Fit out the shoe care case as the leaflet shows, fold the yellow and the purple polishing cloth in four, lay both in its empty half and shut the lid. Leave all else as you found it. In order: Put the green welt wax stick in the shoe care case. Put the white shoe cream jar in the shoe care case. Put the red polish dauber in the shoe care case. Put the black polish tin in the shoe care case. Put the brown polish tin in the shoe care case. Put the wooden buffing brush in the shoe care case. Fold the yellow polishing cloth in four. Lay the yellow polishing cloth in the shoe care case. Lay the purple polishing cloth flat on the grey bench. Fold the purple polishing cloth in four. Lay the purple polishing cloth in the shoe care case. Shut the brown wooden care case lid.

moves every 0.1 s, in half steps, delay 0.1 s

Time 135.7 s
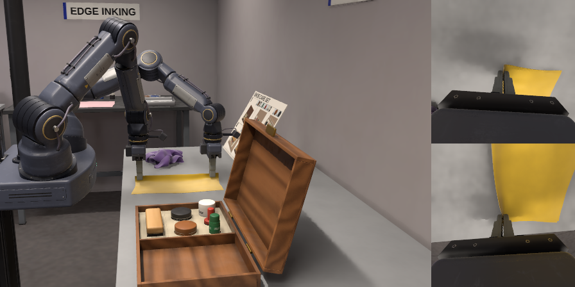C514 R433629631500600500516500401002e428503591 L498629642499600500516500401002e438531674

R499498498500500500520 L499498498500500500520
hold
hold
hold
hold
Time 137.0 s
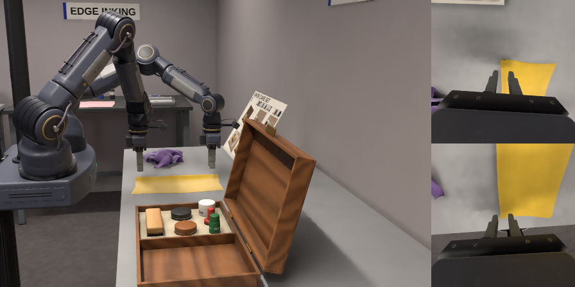C514 R434619633500600500520500402022e426498585 L497619644499600500511500401022e435525676

R547476461500446500500 L460476491500556500500e477482525
R550482458500440500500 L457482488500560500500e480488527
R550486456500438500500 L455484489500562500500
R550486456500438500500 L455484489500562500500
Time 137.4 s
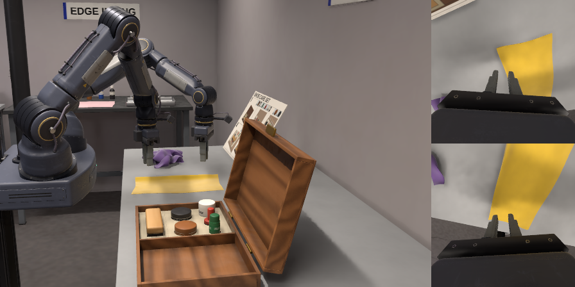C514 R443613626500600500555500416022e433497573 L489613643500600500474500403022e430520681

R550484456500440500500 L455484489500562500500
R550484456500440500500e532514437 L455484489498562501500
R550484456500438500500 L453484490498562501500
R552484457500438500500 L453484490500560500500
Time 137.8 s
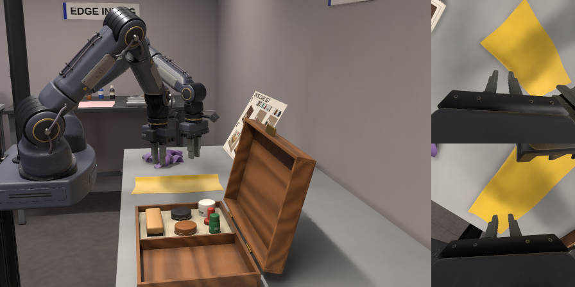C514 R454610617500600500585500447022e439499560 L480610641500600500435500424022e426516685

R550484458500438500500 L453484490500560500500
R549486458500442500500 L458484490501560502500e484496519
R543486460500446500500 L460486489501556502500
R537488467500454500500 L467488491500546500500
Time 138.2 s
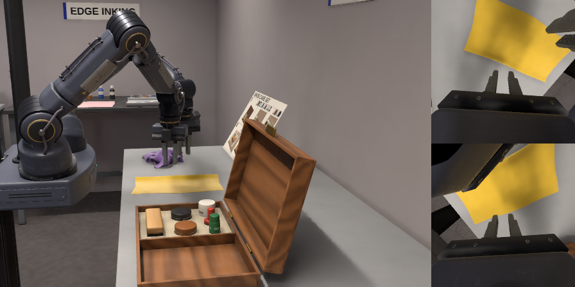C514 R465607608500600500599501488022e443502549 L471607639500600500409500459022e421513688

R525492476499466498500 L474490495500532500500
R516494486499480498500 L484494497500520500500
R507496495500490500500 L491496499
R503498497 L495498498
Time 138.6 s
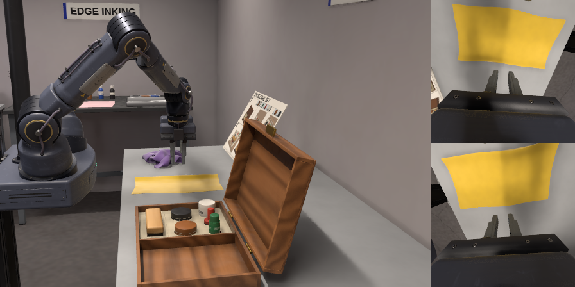C514 R471606603500600500599500514022e444503543 L466606638500600500401500483022e419512690

L497498499500500500500
hold
hold
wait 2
R496498501
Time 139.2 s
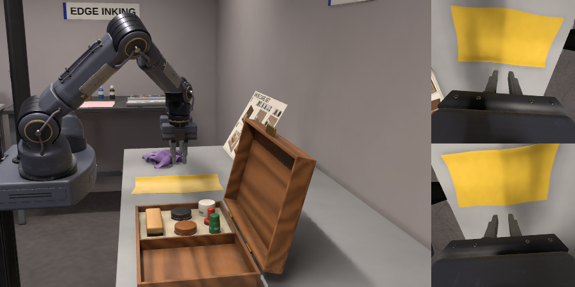C514 R471605603500600500599500515022e444504543 L466605637500600500401500485022e419512690

hold
hold
hold
R499512503500500500540 L497514499500500500540
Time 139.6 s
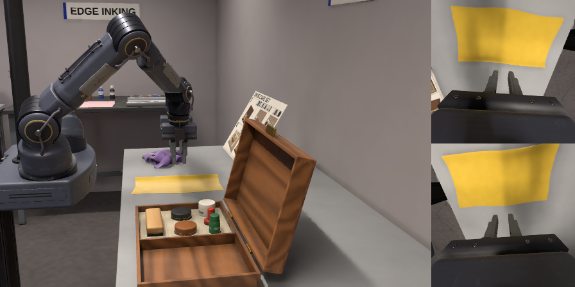C514 R471605603500600500599500515022e444503543 L466605637500600500401500485022e419512690

R498530507500500500540 L499530496500500500540
R498552511499500498540 L500550494500500500540
R497566514499498498540 L501566491500500500540
R494576519500498500540 L500576489500500500539e538548494
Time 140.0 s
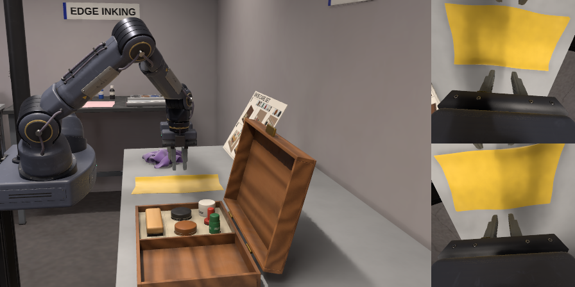C514 R471613605500600500599500515031e447506546 L466613637500600500401500485043e421515689

R496574518500500500537 L500576489
R497562514 L500562494
R496546508 L498546494
R497530503 L497528497
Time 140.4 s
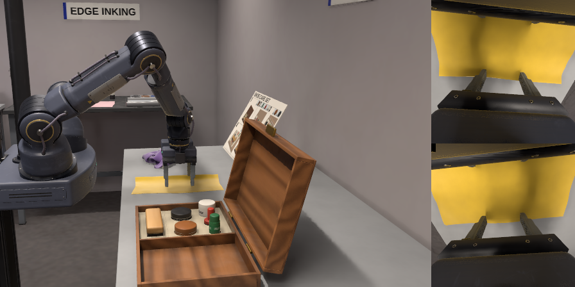C514 R471627608500600499599500516075e452514553 L466627635500600500401500485075e429524688

R498518501 L497518499
R500508500
L498504501
hold
